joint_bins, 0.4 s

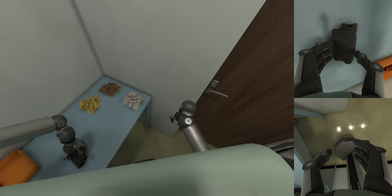R joints -12 10 -8 116 34 -105 107, 382 -270 936, 2 0 -100, -65 -76 -1, 57, tips 0 -38 145, 23 36 147, 0 36 147, -23 36 147. L joints 61 61 -108 98 -67 -22 82, 310 433 872, -22 22 -95, -65 69 31, 60, tips 0 39 145, 23 -38 146, 0 -38 147, -23 -38 147. Torso joints 941. Base. Head -9 54. Camera 126 -10 1658, 57 -9 -81, -15 -99 0

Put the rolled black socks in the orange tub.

128 128 128 128 128 128 128 115 128 128 128 128 128 128 128 128 128 128 128 128 120 88 123 85 103 134 142 144 128 130 128 128 126 128 128 126 128 128 126 128 128 128 128 128 128 128
